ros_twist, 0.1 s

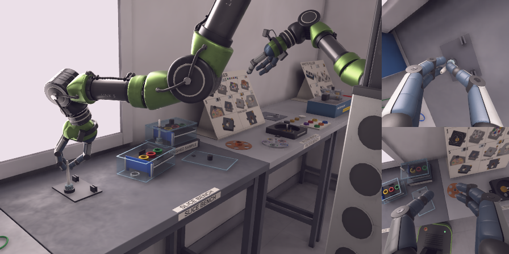R 501 -159 331, 67 12 -74, 17 -99 0, 43, tips 0 -31 146, 12 29 147, -12 29 147. L 505 521 89, 29 26 -92, -16 -94 -31, 1, tips 0 9 146, 12 -8 147, -12 -10 148. Camera -434 728 478, 80 -53 -28, -54 -84 4

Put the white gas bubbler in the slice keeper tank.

right_twist: {linear: {x: 0.000, y: 0.000, z: 0.000}, angular: {x: 0.00, y: 0.00, z: 0.00}}
right_gripper: {position: 0.043}
right_thumb: {thumb_x: 0.000, thumb_y: 0.000, thumb_z: 0.000}
right_index: {index_x: 0.000, index_y: 0.000, index_z: 0.000}
right_middle: {middle_x: 0.000, middle_y: 0.000, middle_z: 0.000}
left_twist: {linear: {x: 0.002, y: -0.001, z: 0.006}, angular: {x: 0.00, y: 0.00, z: 0.00}}
left_gripper: {position: 0.000}
left_thumb: {thumb_x: 0.000, thumb_y: -0.034, thumb_z: -0.010}
left_index: {index_x: 0.000, index_y: -0.012, index_z: -0.014}
left_middle: {middle_x: 0.000, middle_y: 0.028, middle_z: -0.010}
